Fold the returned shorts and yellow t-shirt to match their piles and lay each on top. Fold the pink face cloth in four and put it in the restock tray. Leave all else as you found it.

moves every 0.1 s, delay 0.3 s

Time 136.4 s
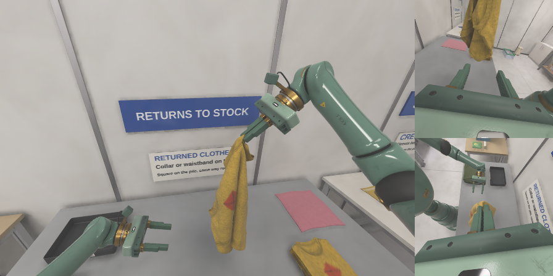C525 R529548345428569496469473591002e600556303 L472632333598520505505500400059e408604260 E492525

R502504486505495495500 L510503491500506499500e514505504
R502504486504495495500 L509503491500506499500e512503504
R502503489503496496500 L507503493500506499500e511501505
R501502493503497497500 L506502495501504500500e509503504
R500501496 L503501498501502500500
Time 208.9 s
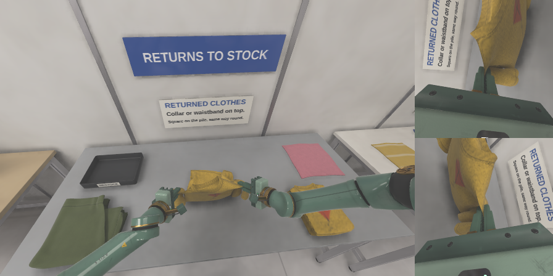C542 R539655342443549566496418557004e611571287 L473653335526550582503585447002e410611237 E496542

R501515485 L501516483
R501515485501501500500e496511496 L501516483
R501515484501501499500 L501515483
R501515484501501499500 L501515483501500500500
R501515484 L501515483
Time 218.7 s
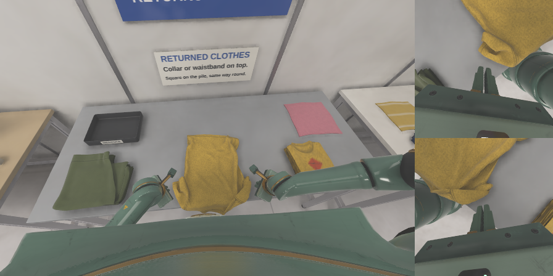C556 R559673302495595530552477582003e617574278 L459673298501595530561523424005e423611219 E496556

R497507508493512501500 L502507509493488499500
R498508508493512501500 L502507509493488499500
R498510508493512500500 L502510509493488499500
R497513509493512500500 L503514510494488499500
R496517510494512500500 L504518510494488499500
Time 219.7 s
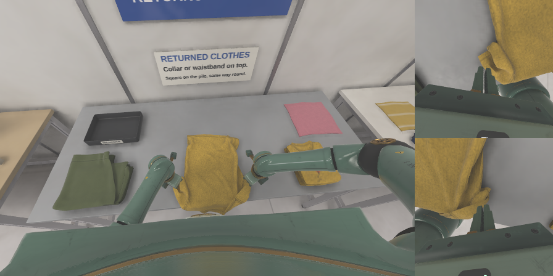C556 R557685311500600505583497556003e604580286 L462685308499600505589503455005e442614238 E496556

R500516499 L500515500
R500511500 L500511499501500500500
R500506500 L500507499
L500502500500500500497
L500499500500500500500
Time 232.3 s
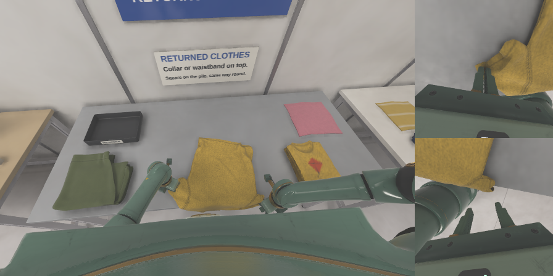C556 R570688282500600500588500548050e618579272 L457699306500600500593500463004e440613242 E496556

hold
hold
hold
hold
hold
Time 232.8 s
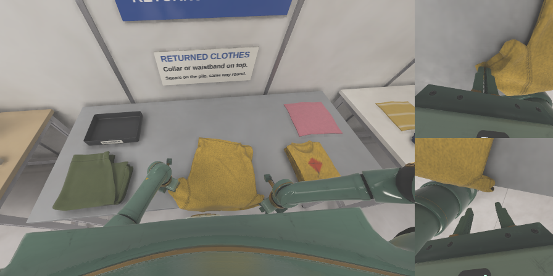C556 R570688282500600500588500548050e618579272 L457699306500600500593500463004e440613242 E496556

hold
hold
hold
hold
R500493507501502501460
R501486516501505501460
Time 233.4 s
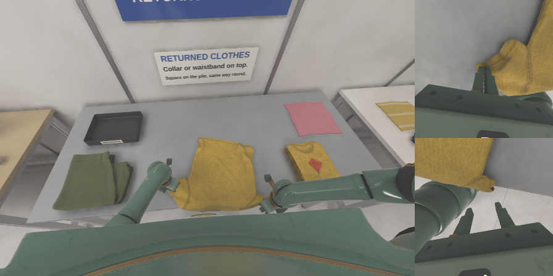C556 R570688282500600500588500548050e618579272 L457699306500600500593500463004e440613242 E496556

R502481525502508500462
R501478531503510500500
R501479535504511501500
R500483536504511501500
R500489538504511501500
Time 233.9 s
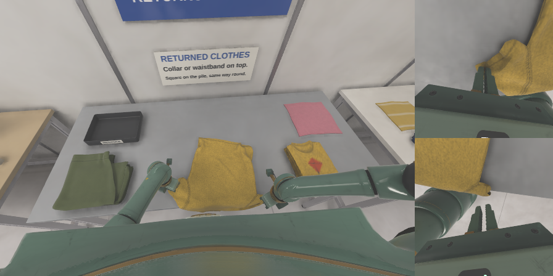C556 R570683288499600502591500542010e619576272 L457699306500600500593500463004e440613242 E496556

R498494538505510501500
R497497540506509501500
R496499540508509502500e490502511
R497500541509509502500
R497499540508508502500
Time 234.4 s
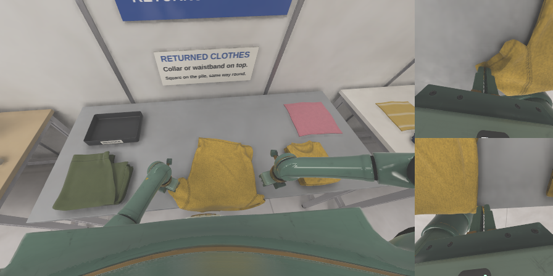C556 R571675309499599511598499522004e618573277 L457699306500600500593500463004e440613242 E496556

R498499534507506501500
R498499526505505501500
R498500513503503501500
hold
R500500500
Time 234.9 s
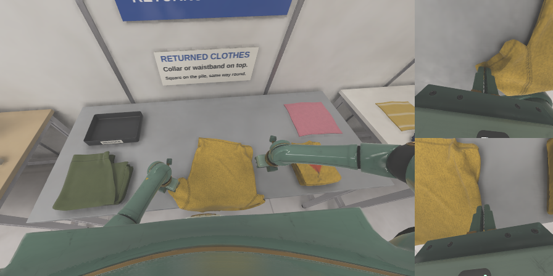C556 R570675327498597523600500509004e614575281 L457699306500600500593500463004e440613242 E496556

hold
L499501499
Le488498504
L500501499e476496510
Le471494513
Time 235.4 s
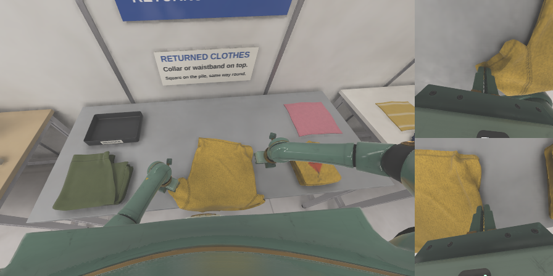C556 R569675331498597525600501506004e613576281 L457699306500600500593500463004e440613242 E496556

L500502499e473493515
L500502499500500499500e475491517
L500501498e476489519
L500502498e479488521
L500502498499501499500e482487522
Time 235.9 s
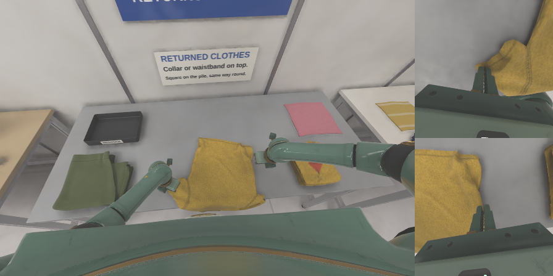C556 R569675331498597525600500506004e613576281 L457699306499600500593501464004e428610249 E496556

Le484486523
L500502498e487486524
Le490485524
Le493484524
L499502498e496484524
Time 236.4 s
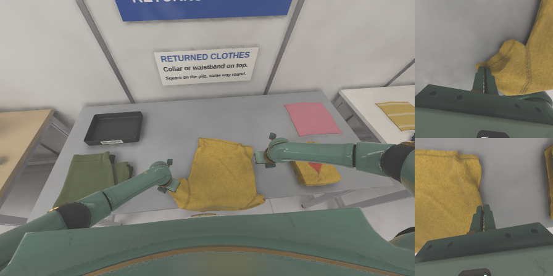C556 R569675331498597525600500506004e613576281 L457699306500600501593501463004e420605258 E496556

L499502497e498484524
Le501484524
Le504484524
L499503498498500500500e507484524
Le509484522
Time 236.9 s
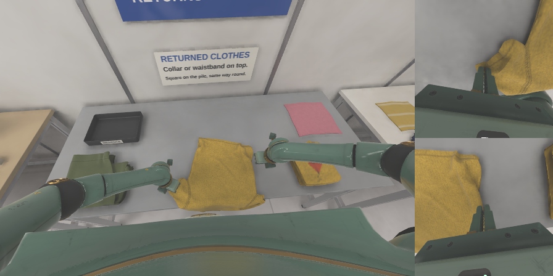C556 R569675331498597525600500506004e613576281 L457699306500600501593501463004e416596270 E496556

L498503498
hold
hold
hold
L499502498
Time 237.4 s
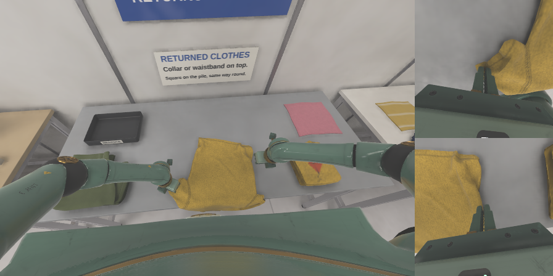C556 R569675331498597525600501506004e613576281 L457699306500600500593500463004e418589281 E496556

hold
R500499500e503501500 Le497502502
Re504503500
Re505504500 Le493504503
Re505505500 Le493505503
Re506506500 Le491506503
Re507507500 Le491506503
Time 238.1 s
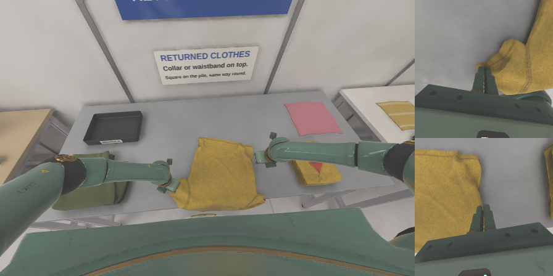C556 R569674330498597525600501506004e614575281 L457697306500600500593500463004e417587281 E496556

Re507507499 Le490507504
Re507508500 Le490508504
R500499500e508509500 L498501499e489508504
Re508510499 Le488509504
Re508511499 Le489509505
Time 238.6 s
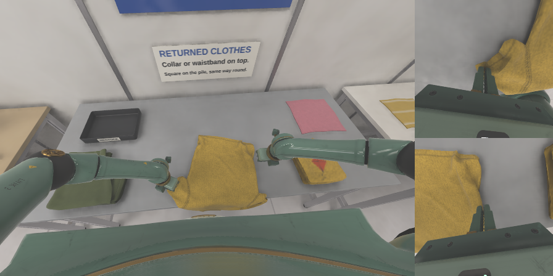C556 R569666330498597526600500506004e618571280 L457689305500600500593500463004e411583283 E496556

Re508511500 Le489510505
Re508511500 Le489510505
Re507512500 Le490510504
Re507511499 L499501500500500500500e491510504
Re506512500 Le491510504
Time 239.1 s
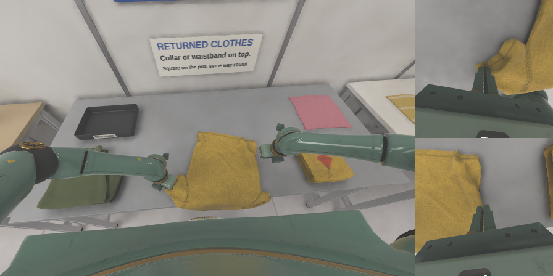C556 R569654328498597526600501506004e622565279 L457678304500600500593500463004e405577284 E496556

Re506512500 Le491510504
Re506512500 Le492510504
Re506511500 Le492510504
Re505512500 Le493510505
Re505512500 Le493511505
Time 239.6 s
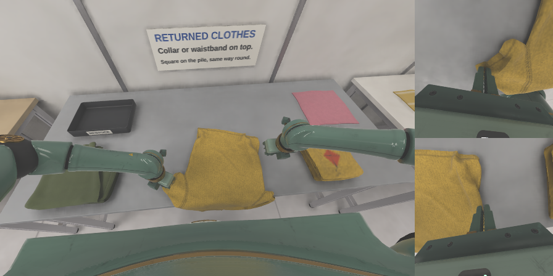C556 R570643326498597526600501506004e626560276 L457667302500600500593500463004e401570284 E496556

Re505513501 Le493511504
Re505513501 Le493511505
Re505513501 Le493511505
R500501500e504513501 L499502500e494511505
Re503511501 Le495509504
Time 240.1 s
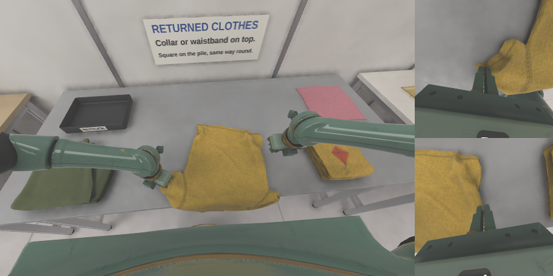C556 R570633324498597526600501506004e628555274 L457657299500600500593500463004e397565284 E496556

Re502509501 Le496508503
Re502507501 Le497507502
hold
R499501500e501505501 Le499504502
Re501506500 L499503500
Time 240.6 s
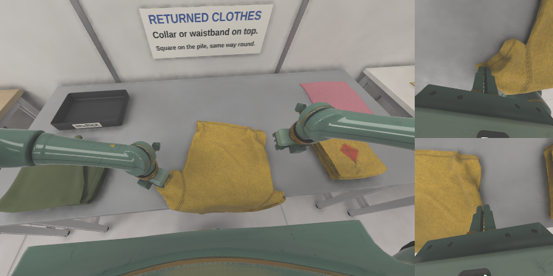C556 R570623321498597526600500506004e631551271 L457647296500600500593500463004e394559283 E496556

R500501500
hold
hold
L499502500
hold
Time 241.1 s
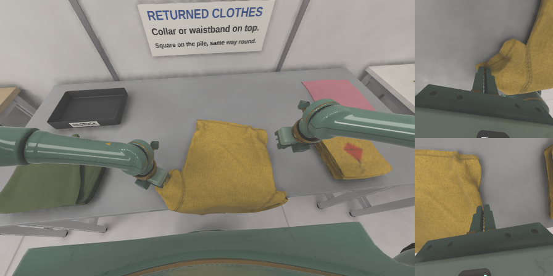C556 R570620320498597526600500506004e631550270 L457644295500600500593500463004e394557283 E496556

hold
E500498
E500490
E500482
E500483
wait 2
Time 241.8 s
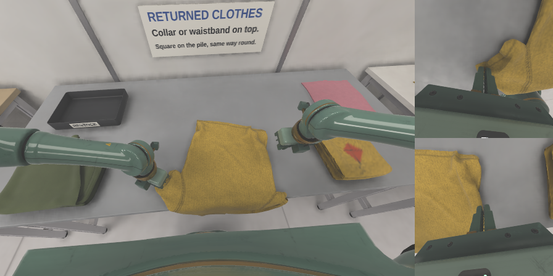C556 R570620320498597526600500506004e631550270 L457644295500600500593500463004e394557283 E496555

hold
hold
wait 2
R499500512502500500500
R497501525504500500500
R496504536505500500500
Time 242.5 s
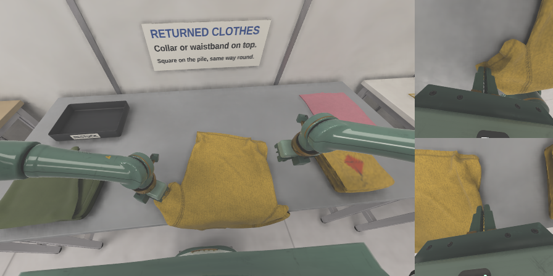C552 R570622319498597526600500506004e631552269 L457645294500600500593500463004e394559282 E496552

R496507540506500500500
R496510539507500500500
R497512537508500500500
R498514532508500500500
R498517527507500501500
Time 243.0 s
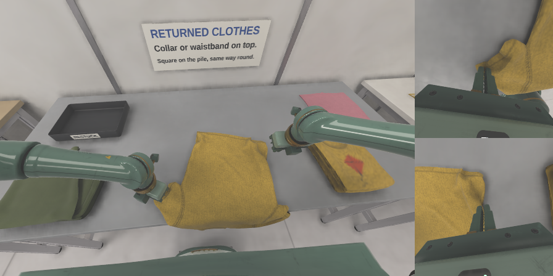C552 R569623332498595532600500506004e627554274 L457645294500600500593500463004e394559282 E496552

R498523523e488511510
R499528519
R499528514
R500525507
R500515503
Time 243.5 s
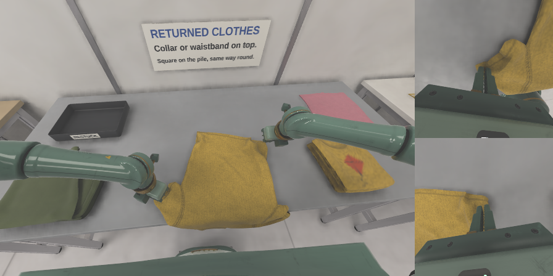C552 R567632348497591541600500506004e621560280 L457645294500600500593500463004e394559282 E496552

hold
hold
hold
hold
R500501500
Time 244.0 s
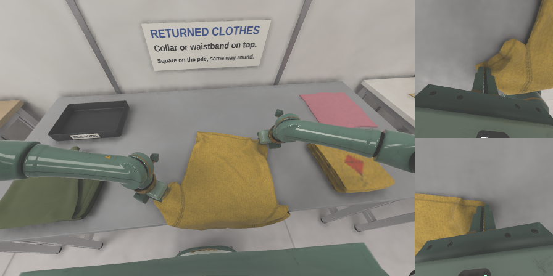C552 R567642352497591542600500506004e617565283 L457645294500600500593500463004e394559282 E496552

R500502501
hold
R500501500
R500502500
R500502501
hold
R499501501
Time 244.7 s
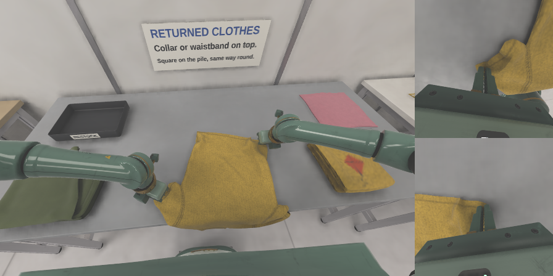C552 R567642352497591542600500506004e617565283 L457645294500600500593500463004e394559282 E496552

hold
R500500500
hold
hold
R500500500 L499493500
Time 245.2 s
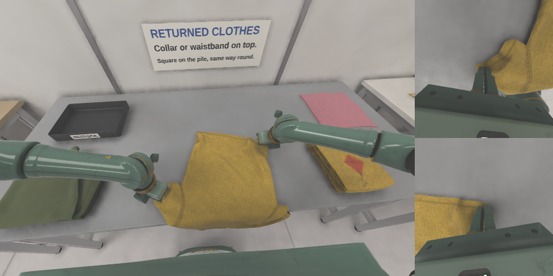C552 R567643353497591542600500506004e616566283 L457645294500600500593500463004e394559282 E496552

R500501500 L499483501
L500475504500499500500
L501473507501498500500
R500501500 L504476514504496500500
L507481521506494500500
L512485528507493500500
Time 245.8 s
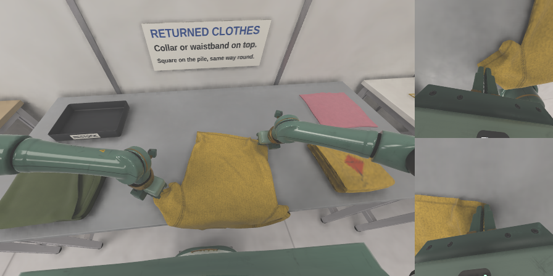C552 R567643353497591542600500506004e616566283 L457636295500600501593500464004e392553282 E496552

R500501500 L517487533507493500500
L520488538507493500500
L522489542507493500500
R500501500 L523491544508493499500
L523494543508493499500
